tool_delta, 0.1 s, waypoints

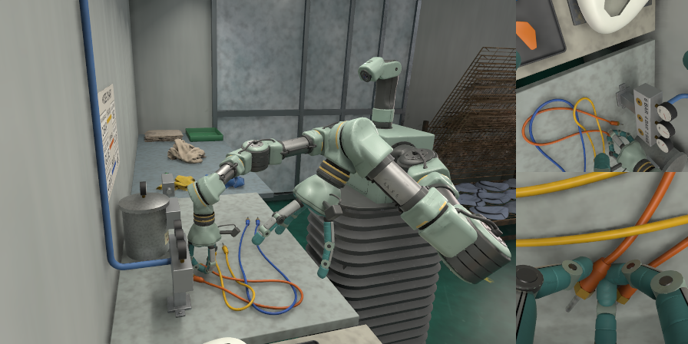R -142 583 933, 0 100 0, -40 0 -92, 8, tips 0 -17 146, 7 7 143, -3 7 141. L 66 338 627, -49 87 -10, -69 -46 -56, 142, tips 0 82 147, 71 -41 147, -71 -41 147. Base. Camera 608, 1 29 96, 100 -3 0

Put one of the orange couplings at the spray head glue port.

R488472460498499501524t500535475i472474469m526480471 L500500499 B500501500
